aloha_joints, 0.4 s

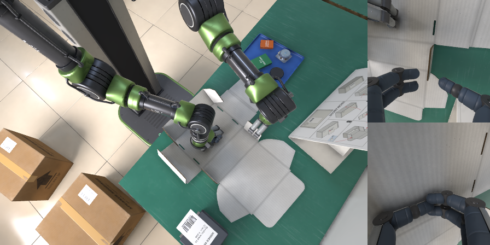R joints -21 8 74 -17 -82 -56, 518 -42 1, 21 40 -89, 8 90 42, 0, tips 0 -1 126, 12 5 127, -12 3 130. L joints -17 32 54 -26 -92 -77, 627 75 85, -2 -22 -97, 9 97 -23, 30, tips 0 24 129, 12 -23 131, -12 -23 131. Torso joints 688. Base. Camera 627 -229 846, -29 18 -94, 76 64 -11
[-0.294, 0.554, 0.946, -0.461, -1.597, -1.352, 0.24, 0.000, 0.024, 0.129, 0.012, -0.023, 0.131, -0.012, -0.023, 0.131, -0.367, 0.142, 1.294, -0.301, -1.437, -0.978, 0.00, 0.000, -0.001, 0.126, 0.012, 0.005, 0.127, -0.012, 0.003, 0.130, 0.688, 0.000, 0.000, 0.000]

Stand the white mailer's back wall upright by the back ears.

[-0.311, 0.620, 0.712, -0.463, -1.452, -1.271, 0.16, 0.000, 0.019, 0.129, 0.012, -0.018, 0.131, -0.012, -0.019, 0.131, -0.366, 0.140, 1.275, -0.304, -1.418, -0.974, 0.00, 0.000, 0.002, 0.124, 0.012, -0.001, 0.127, -0.012, -0.002, 0.128, 0.687, 0.000, 0.000, 0.000]
